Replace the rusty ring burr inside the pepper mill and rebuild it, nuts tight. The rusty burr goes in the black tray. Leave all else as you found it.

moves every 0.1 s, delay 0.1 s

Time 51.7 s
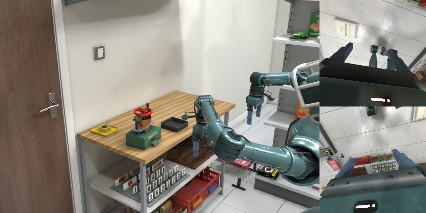C521 R618671653499600500443500418110e683629688 L544674577499600500558500582110e555631504

hold
R500498500 L500498500
R500493500e500493500 L500493500e500493500
R500486500e500485500 L500486500e500485500
R500480500e500479500 L500479500e500479500
R500475500e500478500 L500475500e500478500
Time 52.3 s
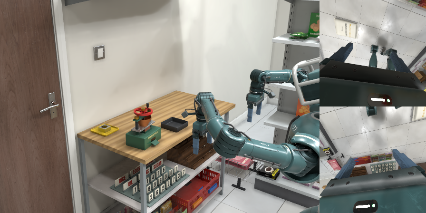C521 R618667653499600500443500418110e683626688 L544670577499600500558500582110e555628504

R500473500e500477499 L500473500e500477501
R500477500e500478500 L500477500e500478500
R500478500e500478500 L500478500e500477500
R500479500e500478500 L500479500e500478500
R500478500e500478500 L500479500e500479500
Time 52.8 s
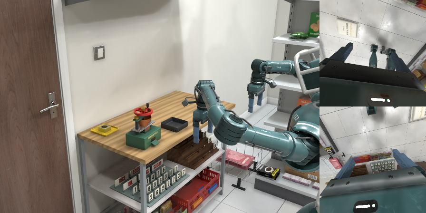C521 R618654653499600500443500418110e683614688 L544657577499600500558500582110e555616504

R500478500e500478500 L500478500e500479500
R500479500e500479500 L500479500e500479500
R500480500e500480500 L500480500e500479500
R500480500e500480500 L500480500e500479500
R500480500e500480500 L500480500e500479500
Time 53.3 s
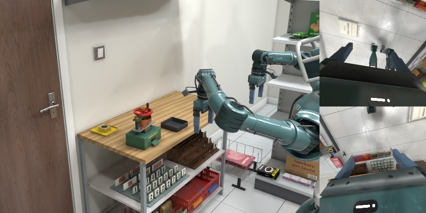C521 R618642653499600500443500418110e683603688 L544646577499600500558500582110e555605504

R500483500e500481501 L500482500e500481499
R500488500e500483501 L500488500e499483499
L500494500
R500499500 L500499500
hold
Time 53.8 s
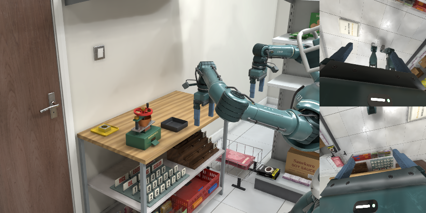C521 R618636653500600500443500418110e683594688 L544639577499600500558500582110e555596504

hold
hold
hold
B503498502
B510495507
B519491513
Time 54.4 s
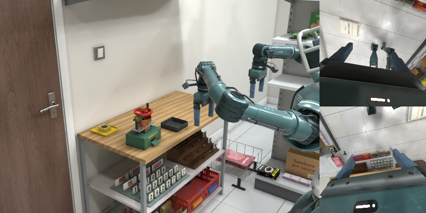C521 R618636653499600500443500418110e683594688 L544639577499600500558500582110e555596504

B527487518
B534483522
B541480527
B547477532
B553474535
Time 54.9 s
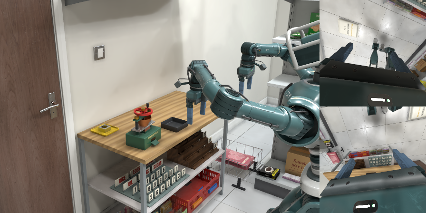C521 R604636664499600500449500414110e666594703 L535639583499600500552500585110e551596511

B557472538
B561471540
B563471542
B565470543
B565470544
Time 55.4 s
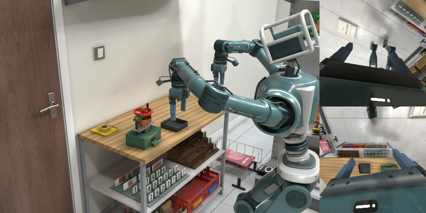C521 R572636683499600500462500408110e628594731 L515639593499600500539500592110e542596524

B565470543
B563470541
B560471540
B556473538
B552476535
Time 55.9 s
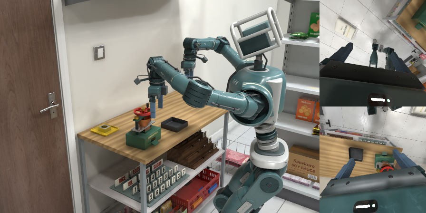C521 R534636698500600500477500403110e582594754 L492639601500600500525500597110e530596536

B546478531
B540480527
B533483522
B526487517
B518491512
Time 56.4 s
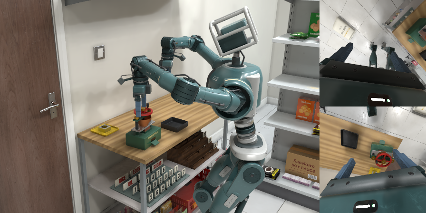C521 R507636705500600500487500401110e549594766 L476639604500600500514500599110e520596543

B510495507
hold
hold
hold
hold
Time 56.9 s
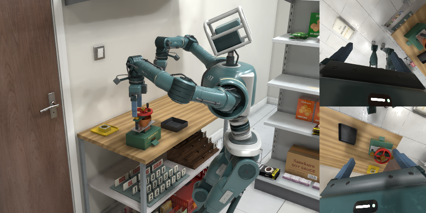C521 R501636706500600500490500401110e541594768 L473639604500600500511500599110e518596545

hold
R497505499500520500460
R495510499500540500460
R492512498501551500460e498495496
R490511498501553500460e497492494
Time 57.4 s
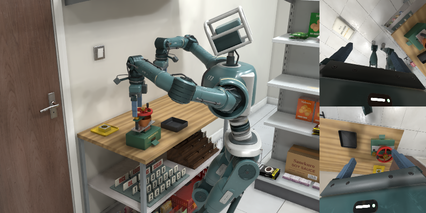C521 R500638706500600500463500407099e541594768 L473639604500600500511500599110e518596545

R489509497501553501460e496492493
R488508497500553501463e496493493
R488507497500553501500e496492492
R489507498500553500500e496492492
R489507498500553500500e495493492
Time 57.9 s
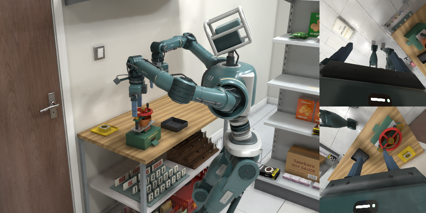C521 R494643704500600501403500478054e539590764 L473639604500600500511500599110e518596545

R488507497500554501500e495493491
R489507497501553501500e495492490
R489507497501553501500e495492490
R489507497500552501500e495493490
R488507497500553501500e495493489
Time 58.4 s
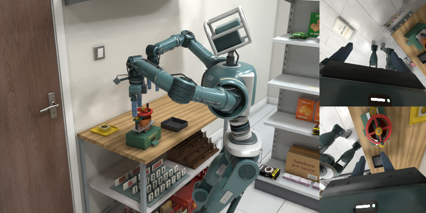C521 R488647703500600501426499567044e536586759 L473639604500600500511500599110e518596545

R488508497500553500500e495493489
R489508497500553500500e495492488
R489508498500554501500e496492488
R489508497500553501500e496492488
R489509497500553501500e494495489
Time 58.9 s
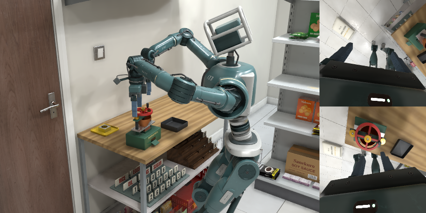C521 R482651701501600500514500599044e534582753 L473639604500600500511500599110e518596545

R490510497500553501500e492502493
R490511498501553500500e491505494
R490511498500553500500e491507495
R491512498500554501500e492509498
R493514498500553501500e492509498
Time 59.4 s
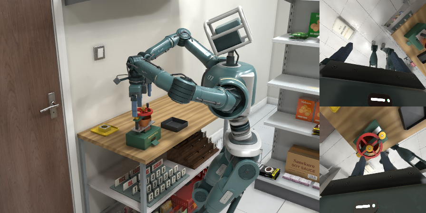C521 R477656700501600500589499545044e530582748 L473639604500600500511500599110e518596545

R495515498500552500500
R496515499500549500500
R498510500500531501500
hold
R500500500500502500500
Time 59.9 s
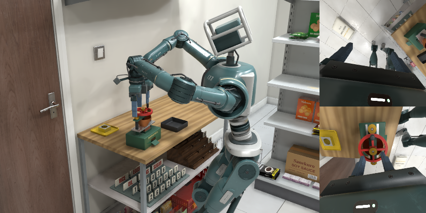C521 R474663699500600499593500464044e527584746 L473639604500600500511500599110e518596545

hold
hold
R501510500
R501520499
R501523500
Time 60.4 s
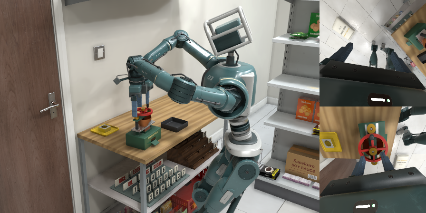C521 R474664699500600499593500462044e526584746 L473639604500600500511500599110e518596545

R500520500
R501516500
R501512500
R500507499
hold
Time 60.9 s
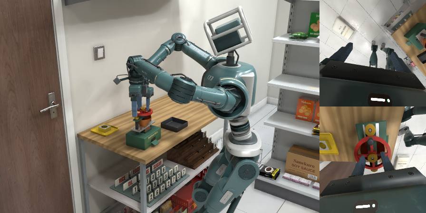C521 R474674699500600499593500462044e524588746 L473639604500600500511500599110e518596545

hold
hold
R500499501500500500460
R500499501500500500460
R500500501500500500460
hold
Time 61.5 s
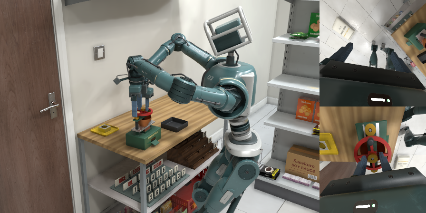C521 R474675699500600499593500462032e523589745 L473639604500600500511500599110e518596545

hold
hold
R500500500500487500500
R500500500500466500500
R500500500500450499500
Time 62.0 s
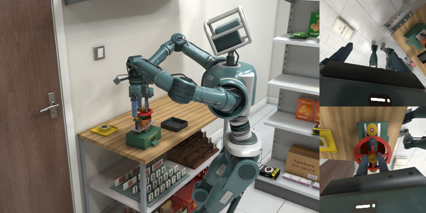C521 R474675699500600500597500475027e523589746 L473639604500600500511500599110e518596545

R500500500500445499500
R500500499500444500500
R500500500499444500500
R500500499499444500500e499508504
R501500499500445500500
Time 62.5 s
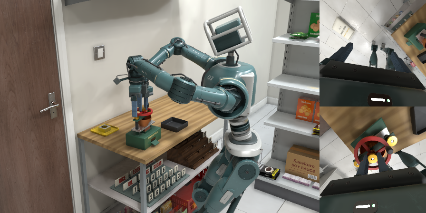C521 R474674699500600499574500568025e523595750 L473639604500600500511500599110e518596545

R501500499500444500500
R501500499500444500500
R501501500500444499500
R501501500500444499500
R501501499499444499500e500506503
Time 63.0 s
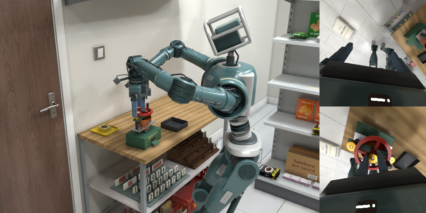C521 R474674699500600500482500598025e523599752 L473639604500600500511500599110e518596545

R501501499499444499500
R501501499500444499500
R501501500500445499500
R501501500499444499500
R501501500499444499500e500505502
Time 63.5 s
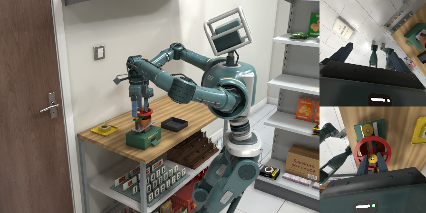C521 R474674699500600500407500537025e522603753 L473639604500600500511500599110e518596545

R501501499500444499500
R501501499500444499500
R501501499500444499500
R501501499499444499500
R500501499500444499500e499503500
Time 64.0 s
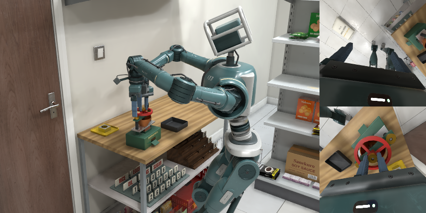C521 R474674699499600500420499441025e522606755 L473639604500600500511500599110e518596545

R500501499500444499500
R500501499500444499500
R500501499500444499500
R500501499500445499500
R500501499500444499500e499504500
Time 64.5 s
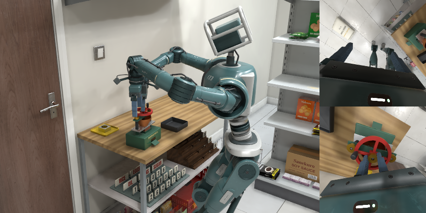C521 R474674699500600500508500400025e522609755 L473639604500600500511500599110e518596545

R500501499500456499500
R500501499500478499500
R500501499500494499500
hold
hold
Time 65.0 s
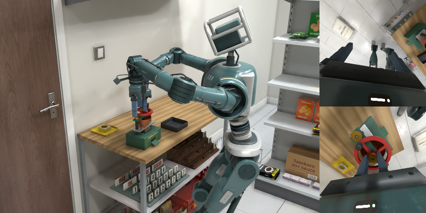C521 R474674699500600500555500416025e522610756 L473639604500600500511500599110e518596545

R500501499500502500512
R500501499500507500500
R500501499500525500500
R500500499500544500500e500494498
R500499500500553500500
R500499500500555500500
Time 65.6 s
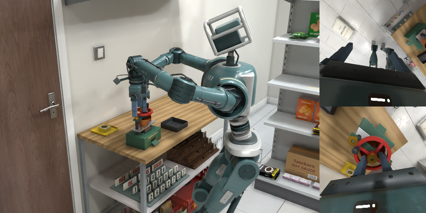C521 R474675699500600500524500403037e522610755 L473639604500600500511500599110e518596545

R500500500500555500500
R500500500500555500500
R500500500500555500500e500493498
R500500500500555500500
R500500500501555500500
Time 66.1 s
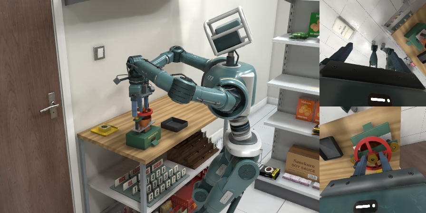C521 R474674699500600499432500427037e522607755 L473639604500600500511500599110e518596545

R500500500501556500500
R499499500500555500500e501492498
R500500501500555500500
R500500500500555500500
R500500500501555500500
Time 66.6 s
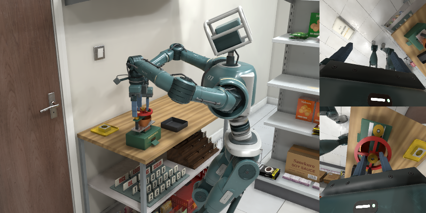C521 R474674699501600499402501518037e522604754 L473639604500600500511500599110e518596545

R500500500501554500500e501491497
R500500500501555501500
R500500500500555501500
R500500500500555500500
R500500501500554500500
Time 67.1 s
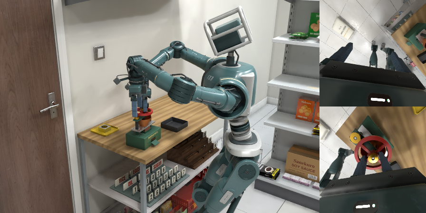C521 R474674699500600500463500593037e522600752 L473639604500600500511500599110e518596545

R500500500501555500500e501489495
R500500500500555500500
R499499500500555500500
R500500500500555500500
R500500500501555500500
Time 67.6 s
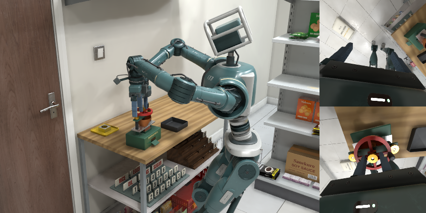C521 R474674699500600499557500582037e523596751 L473639604500600500511500599110e518596545

R501500500501555500500e501488493
R500499500500551500500
R500500500500533500500
R499500500500513500500
R500500500
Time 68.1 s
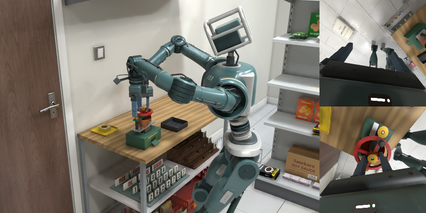C521 R474674699500600499600500509037e523592748 L473639604500600500511500599110e518596545

hold
hold
hold
R500500500500498500463
R500500500500493500500
R500500500500476500500
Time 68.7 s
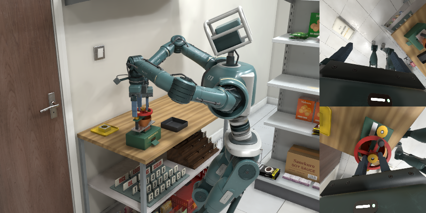C521 R474674699500600499600500509028e523592748 L473639604500600500511500599110e518596545

R500500500500457500500
R500500500500447500500
R500500500500445500500e499508504
R500500500500445500500
R500500500500445500500
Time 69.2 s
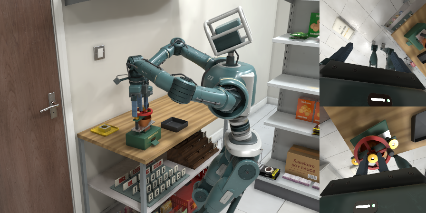C521 R474674699500600500562500578027e523596750 L473639604500600500511500599110e518596545

R500500500500444499500
R500501500500445499500
R500501500499445500500e500506503
R500501499499445500500
R500501499499445500500
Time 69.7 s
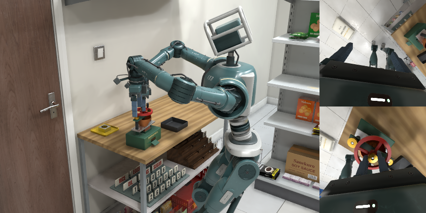C521 R474674699500600500467500594027e523600752 L473639604500600500511500599110e518596545

R500501499499444499500
R500501499499445499500
R500501499499445499500e500506503
R500501499499445499500
R501501499499445499500
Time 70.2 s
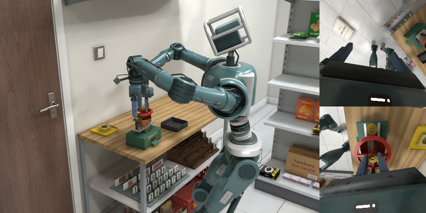C521 R474674699500600500403500523027e522604754 L473639604499600500511500599110e518596545

R501501499499445499500
R501501499499444499500e499506501
R501501499499444499500
R501501499500444499500
R501501499500445499500
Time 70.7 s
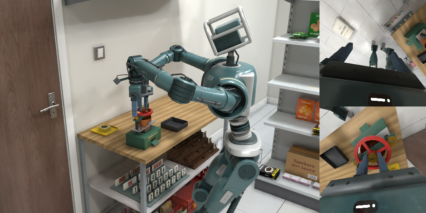C521 R474674699500600500428500430027e522607755 L473639604500600500511500599110e518596545

R501501499500445499500e499504500
R501501499500445499500
R501501499500445499500
R501501499499445499500
R501501499499448499500e500501500
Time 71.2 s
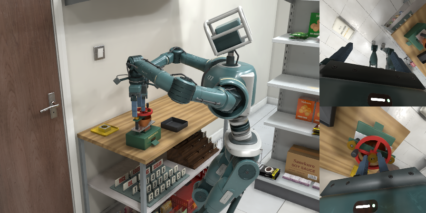C521 R474674699500600500520500402027e522610755 L473639604500600500511500599110e518596545

R501501499500467500500
R501501499500487500500
hold
hold
R501501499500504499510
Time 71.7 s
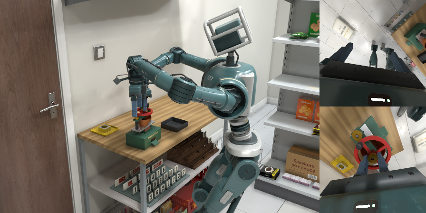C521 R474674699500600500557500418027e522610756 L473639604500600500511500599110e518596545

R501501499500510500500
R501501499500528500500
R500500500500547500500
R499499500500556500500
R499499500500557500500
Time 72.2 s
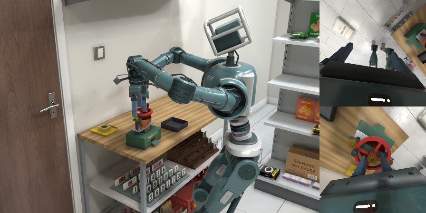C521 R474674699500600500511500401037e522610755 L473639604500600500511500599110e518596545

R500500500500558500500e500493498
R500500500500558500500
R500500500501557500500
R500500500501557500500
R500500500500557500500e501493499
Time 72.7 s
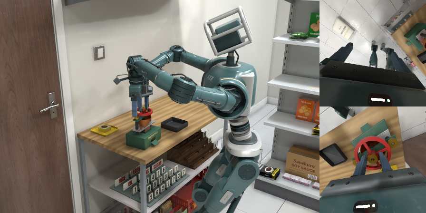C521 R474674699501600500420500440037e522607755 L473639604500600500511500599110e518596545

R500500501500558501500
R500500500500557501500
R500500500500558500500
R500499500500557500500e500492496
R500500500501557500500
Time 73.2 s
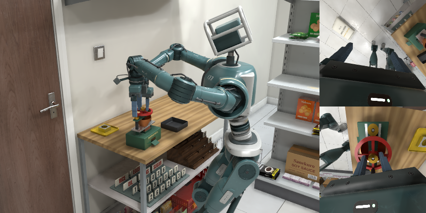C521 R474674699500600499408501540037e522604754 L473639604500600500511500599110e518596545

R500500500501558500500
R500500500500558500500
R500500500500558500500e501490497
R500500500500558500500
R499499500501558500500
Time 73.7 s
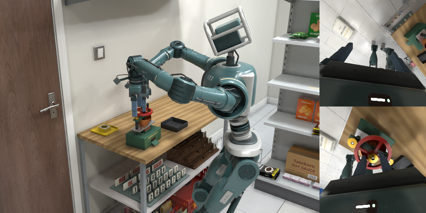C521 R474674699500600500488501599037e522600752 L473639604500600500511500599110e518596545

R500500500500558500500
R500500501500557501500e501490495
R501500501500557500500
R500500500501557500500
R500500500501554500500
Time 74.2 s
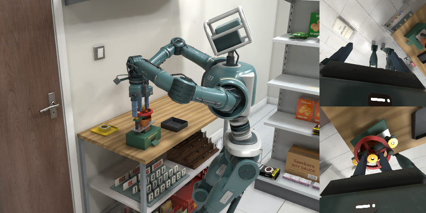C521 R474674699500600499580500560037e523595750 L473639604500600500511500599110e518596545

R500500500500534500500
R500500500
R500500500500502500500
hold
hold
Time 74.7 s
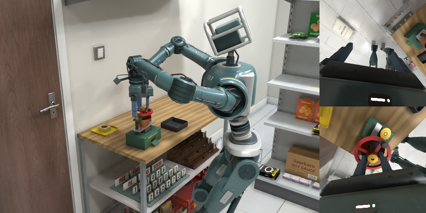C521 R474674699500600500597500523037e523593749 L473639604500600500511500599110e518596545

R500500500500496500463
R500500500500488500500
R500500500500470500500
R500500500500453500500e500506504
R500500500500445500500
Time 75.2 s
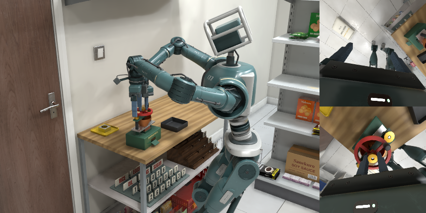C521 R474674699500600500586500551025e523594749 L473639604500600500511500599110e518596545

R500500500500443499500
R500500500500442499500
R500500500500442499500
R500500500499442499500e499507503
R500500500499443499500
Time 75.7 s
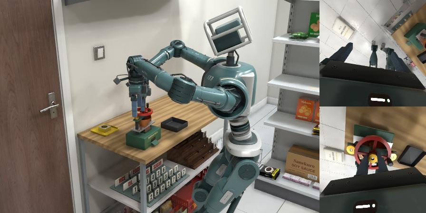C521 R474674699500600500500500600025e523599752 L473639604500600500511500599110e518596545

R500500499500443500500
R500500499499442500500
R500500499499442499500
R500500499499442499500e500505502
R500500499499442499500
